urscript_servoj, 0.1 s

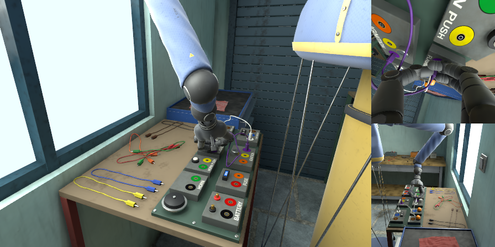R joints 85 2 -143 111 -70 6 -157, 402 -184 61, -30 -58 -76, 95 -20 -23, 0, tips 0 -10 158, 15 -2 157, -15 16 161. Torso joints 927. Base. Camera 600 581 453, -10 -93 -36, -99 10 1
servoj([1.4907, 0.0306, -2.4977, 1.9290, -1.2283, 0.1124, -2.7442])
rq_move(255)
set_thumb([0.000, -0.010, 0.158])
set_index([0.015, -0.002, 0.157])
set_middle([-0.015, 0.016, 0.161])
set_torso([0.927])
set_base([0.000, 0.000, 0.0000])

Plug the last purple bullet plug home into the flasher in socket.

servoj([1.4883, 0.0309, -2.4994, 1.9262, -1.2265, 0.1098, -2.7466])
set_thumb([0.000, -0.001, 0.152])
set_index([0.015, -0.006, 0.155])
set_middle([-0.015, 0.005, 0.156])
set_base([0.000, 0.000, 0.0002])
